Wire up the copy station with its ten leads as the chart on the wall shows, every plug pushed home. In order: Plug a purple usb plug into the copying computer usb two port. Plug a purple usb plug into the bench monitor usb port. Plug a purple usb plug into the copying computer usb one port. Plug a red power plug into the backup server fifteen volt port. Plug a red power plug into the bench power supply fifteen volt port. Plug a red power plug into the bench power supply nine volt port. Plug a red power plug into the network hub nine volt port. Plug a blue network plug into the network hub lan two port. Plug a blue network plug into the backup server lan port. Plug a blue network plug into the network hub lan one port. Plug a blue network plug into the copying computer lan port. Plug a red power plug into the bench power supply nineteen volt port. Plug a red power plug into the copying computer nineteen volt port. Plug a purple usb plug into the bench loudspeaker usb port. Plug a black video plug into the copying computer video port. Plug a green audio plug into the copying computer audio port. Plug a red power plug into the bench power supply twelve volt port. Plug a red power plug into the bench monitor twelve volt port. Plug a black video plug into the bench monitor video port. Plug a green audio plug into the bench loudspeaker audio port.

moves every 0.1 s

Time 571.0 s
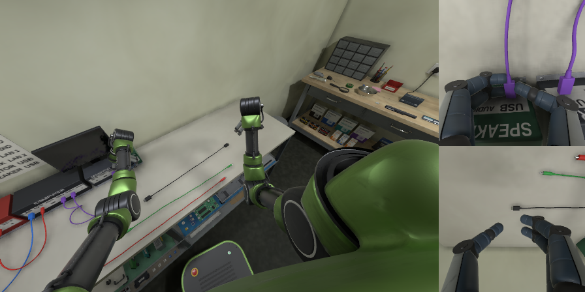C551 R532640394478596520431500427029t500477645i512522646m488523647e539647309 L372682359499600502411500454008t500511627i512486631m488486631e419626285 E476550

L494498506
L497498503
L499498500
hold
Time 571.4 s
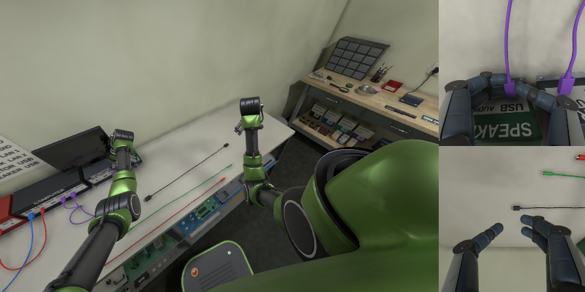C551 R531640394479596520431500427029t500477645i512522646m488523647e539647309 L372682359499600503411500454008t500511627i512486631m488486631e419627285 E476550

L499498500
hold
hold
hold
hold
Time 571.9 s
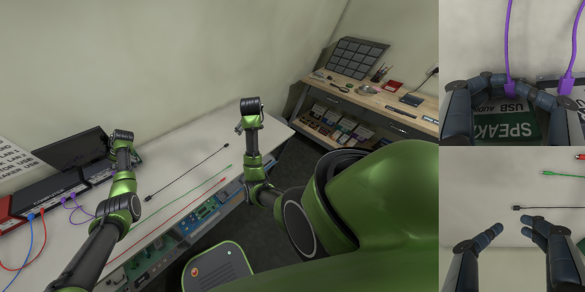C551 R532640393479596520431500427029t500477645i512522646m488523647e540647309 L373682358499600502411501454008t500511627i512486631m488486631e420627284 E476550

R488503494499495499500 L499498500t500490494i500510494m500511494
R475507488499489498500 Lt500497498i500505497m500505497
R459512480498481496500 Lt500505501i500499499m500499499
R448516474497476495500 L500498499t500507502i500496500m500496500
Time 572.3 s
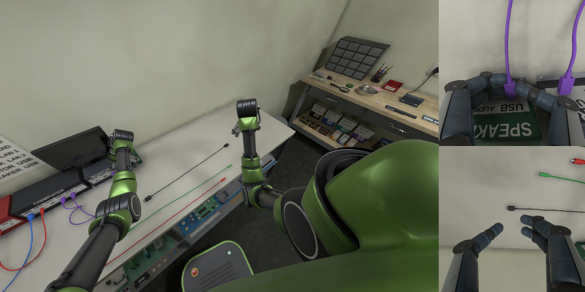C551 R527641391478596518436500423029t500477645i512522646m488523647e538649306 L373682358499600502411501454009t500512627i512486631m488486631e420628284 E476550

R442519468497472494500 Lt500507503
R439520463497470494500 Lt500507502i500497500m500497500
R439520458498468494500 L500492499t500505502m500499500
R440520455498468494500 L501484498501501501500t500504501
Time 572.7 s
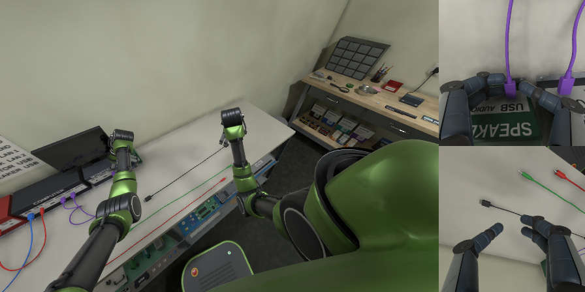C551 R509647381481598509463501407029t500477645i512522646m488523647e533652298 L373682358499600503411501454020t500519630i512482631m488482631e420628283 E476550

R442520451499467494500 L504472496503501502500
R445519449499466494500 L508462492505501503500t500501500
R448519446499466494500 L514454485508500504500t500499500i500501500
R452518445500466494500 L517451477511501505500t500497499
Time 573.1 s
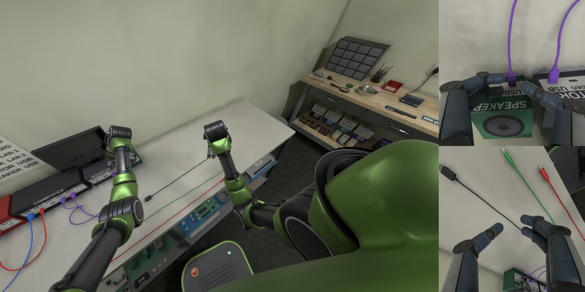C551 R488655363488599500504501400029t500477645i512522646m488523647e530655289 L375671356496600508411500455023t500522630i512482630m488482631e423632280 E476550

R458517447500468495500 L510451465513504504500
R465514452500472496500 L500453455512508501500
R474511462500478497500 L485457447510513499500
R482508472500484498500 L474461444508517498500
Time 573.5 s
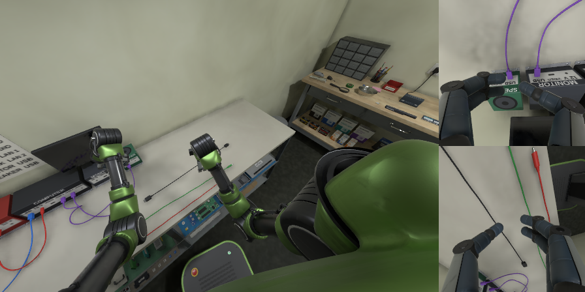C551 R476660348494600498536500407029t500477645i512522646m488523647e530657281 L376655345495597522408504462020t500519629i512483630m488482631e424642269 E476550

R490504483500490499500 L466466443506520500500
L464469444505521502500
L467473448503520504500
L471476454502518505500
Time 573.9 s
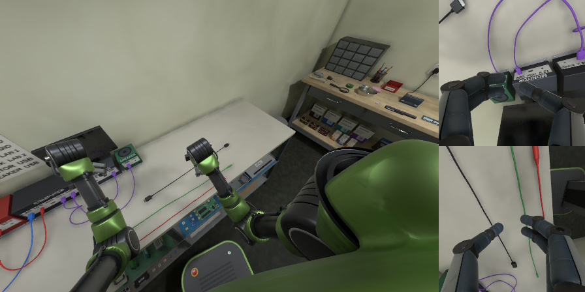C551 R473661344496600498544500410029t500477645i512522646m488523647e531657279 L367646329500596528402506481020t500519629i512483630m488482631e419646259 E476550

L477481463501514505500
R501500500 L482486472501511504500
L489491483
L495495491
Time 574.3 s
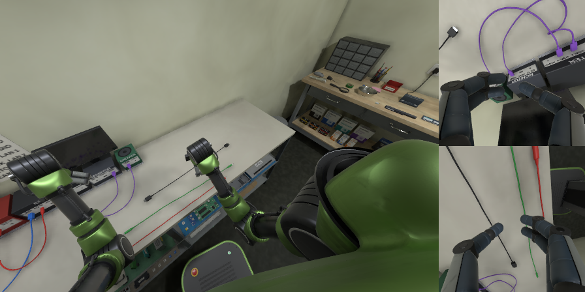C551 R473661344496600497544500410029t500477645i512522646m488523647e531657279 L358640317500595530400501498020t500519629i512483630m488482631e415647254 E476550

L499498496500501501500
hold
hold
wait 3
R502500499 L502499500
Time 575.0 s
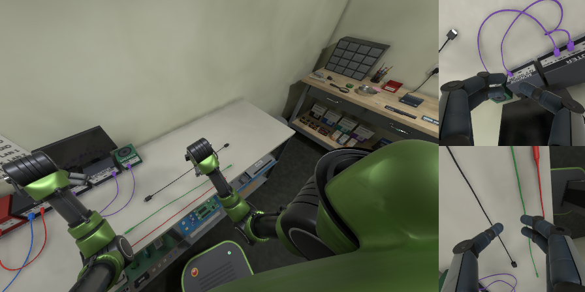C551 R473661344496600497544500410029t500477645i512522646m488523647e531657279 L358640316499595530400500499020t500519629i512483630m488482631e415647253 E476550

L503499500
hold
L502499500
hold
hold
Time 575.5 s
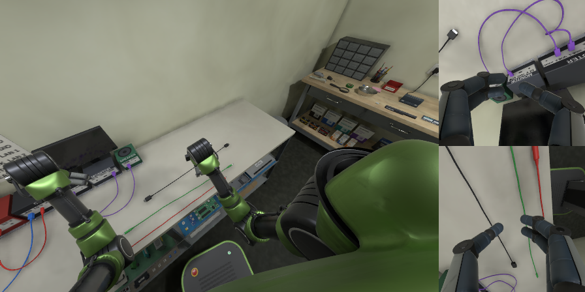C551 R474661344496600497544500410029t500477645i512522646m488523647e531657279 L358640317499595530400500499020t500519629i512483630m488482631e415647254 E476550

B500504504
B501515515
R500499499 B503530529
B503543543
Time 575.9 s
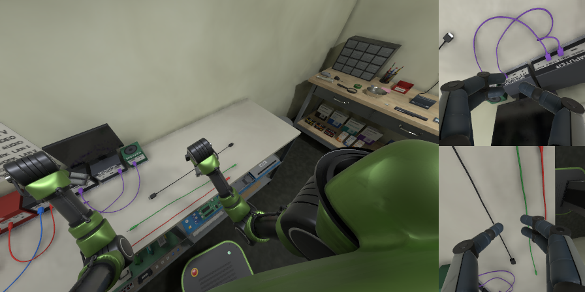C551 R472661344495600497544500410029t500477645i512522646m488523647e528657278 L357639316499596529400499499020t500519629i512483630m488482631e412647253 E476550

B503552552
B503555554
B504552551
B503543543
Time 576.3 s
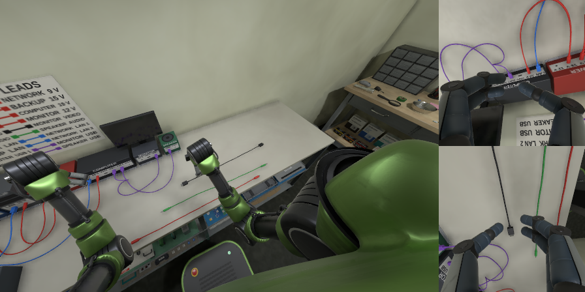C551 R474661344496600497544499410029t500477645i512522646m488523647e529657279 L359640317500595530400500499020t500519629i512483630m488482631e414647251 E476550

B502529530
B500513514
hold
hold
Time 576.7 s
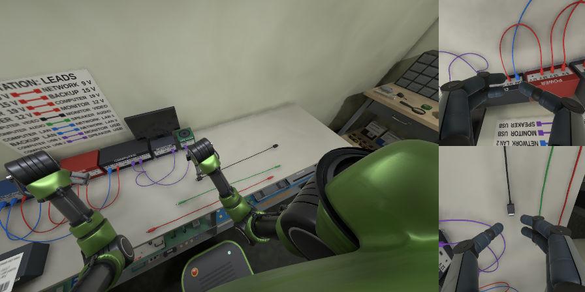C551 R475661345496600497544500410029t500477645i512522646m488523647e533657280 L360640317500595530400500499020t500519629i512483630m488482631e417648254 E476550

hold
hold
hold
hold
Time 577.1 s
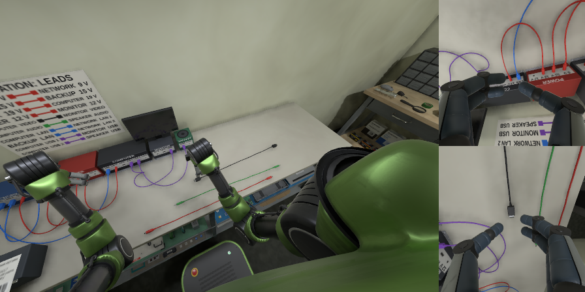C551 R474661344496600497544500410029t500477645i512522646m488523647e531657279 L358640317500595530400500499020t500519629i512483630m488482631e416647253 E476550

hold
hold
hold
hold
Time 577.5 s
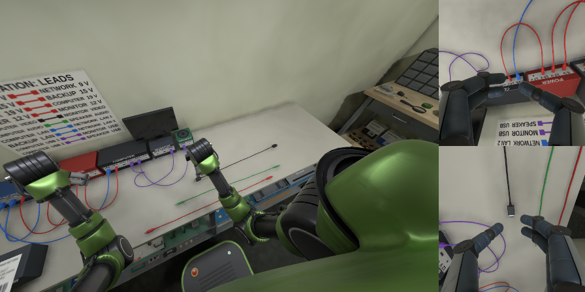C551 R474661344496600497544500410029t500477645i512522646m488523647e531657279 L358640317499595530400500499020t500519629i512483630m488482631e415647254 E476550

hold
R500510500
R500521501
R500535501
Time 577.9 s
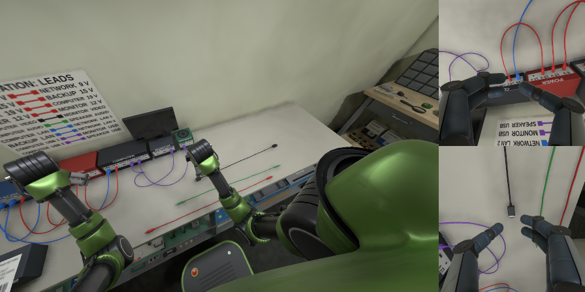C551 R474663344496600497544500410029t500477645i512522646m488523647e532658278 L358640317500595530400500499020t500519629i512483630m488482631e416647254 E476550

R501543501
R501545500
R501542500
R501533499
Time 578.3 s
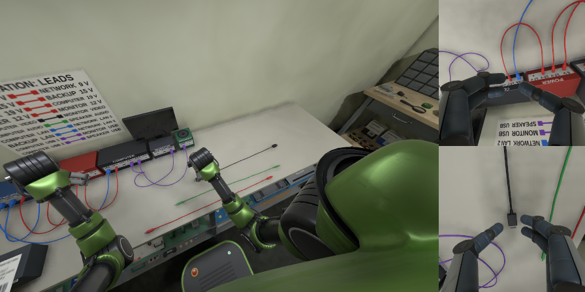C551 R473678345496600497544499410029t500477645i512522646m488523647e536659273 L358640317499595530400500499020t500519629i512483630m488482631e415647254 E476550

R501525499
R501515499
R501509499
hold
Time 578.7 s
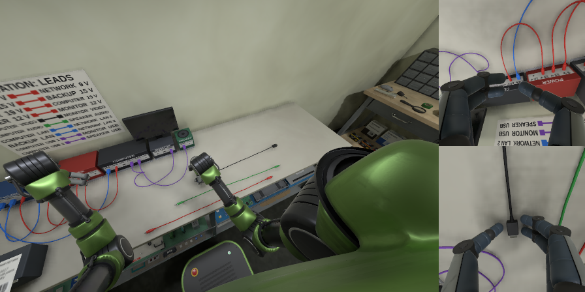C551 R473684345496600497544499410029t500477645i512522646m488523647e538659271 L358640317499595530400500499020t500519629i512483630m488482631e415647254 E476550

hold
hold
R500501499t500504500i500497500m500496500
R499501499500499500500t500505500i500496500m500495500
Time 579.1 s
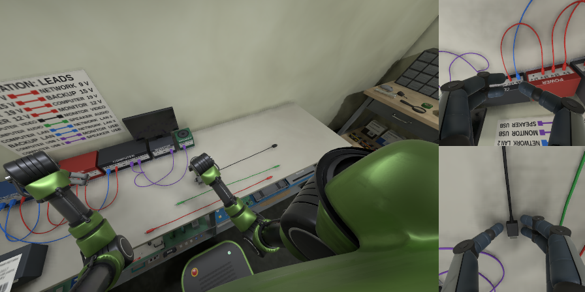C551 R473685345496600498544500410027t500478645i512522646m488521647e539659271 L358640317499595530400500499020t500519629i512483630m488482631e415647254 E476550

Rm500495500
Rt500505500i500496500m500495500
Rt500505500i500496500m500495500
Ri500496500m500495500
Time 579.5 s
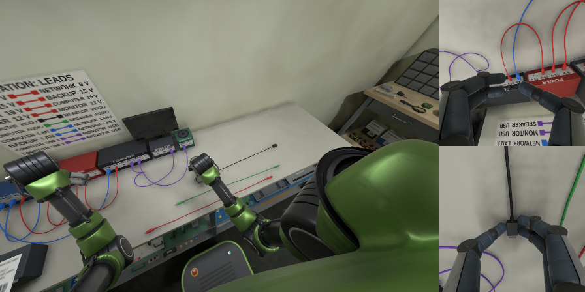C551 R473685345496600498545500411017t500483646i512517646m488517647e538659271 L358640317499595530400500499020t500519629i512483630m488482631e415647254 E476550

Rt500499500i500496500m500499500
R501501498500500500500t500501499i500500501m500498499
Rt500505498i500498499m500495498
Rt500510496i500496498m500492497
Rt500512496i500494498m500491497
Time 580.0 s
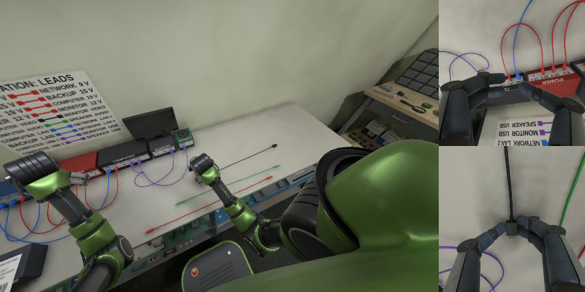C551 R473685345496600498545500411016t500483645i512516646m488516647e538659271 L358640317499595530400500499020t500519629i512483630m488482631e415647254 E476550

hold
hold
R500491501500500501500
R498480503499501502500i500494498
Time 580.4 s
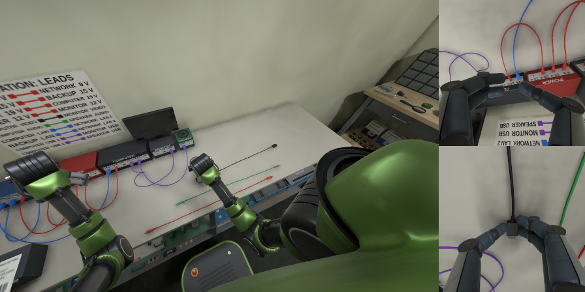C551 R473685345496600498545500411014t500485645i512516646m488516647e538659271 L358640317499595530400500499020t500519629i512483630m488482631e415647254 E476550

R495465509499503503500t500507498i500495498
R491454516499505503500t500505499i500496499m500493498
R485447528499509502500
R479446539499512501500t500506498
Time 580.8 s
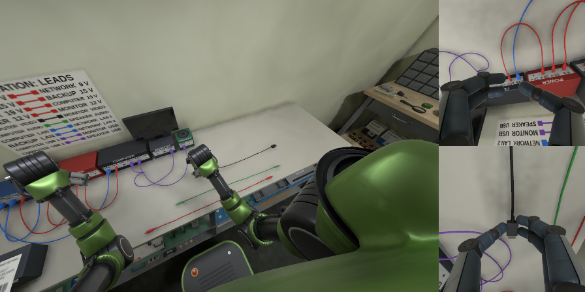C551 R470672349493600497541500409015t500484645i512516646m488516647e532658278 L358640317499595530400500499020t500519629i512483630m488482631e415647254 E476550

R474452551499517500500
R471461558500519500500
R472470559500520500500
R476476554501518500500
